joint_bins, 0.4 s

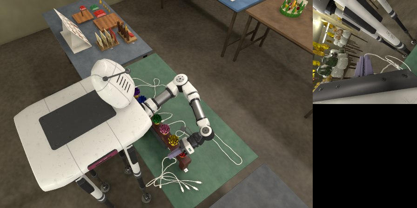R joints -7 103 81 120 6 77 130, 271 -299 1182, -92 16 -37, 38 63 -67, 2. Torso joints 681. Base. Camera -8 -602 2248, 32 47 -82, 81 -58 -2

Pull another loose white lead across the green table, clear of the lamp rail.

108 126 104 133 99 113 115 0 128 128 128 128
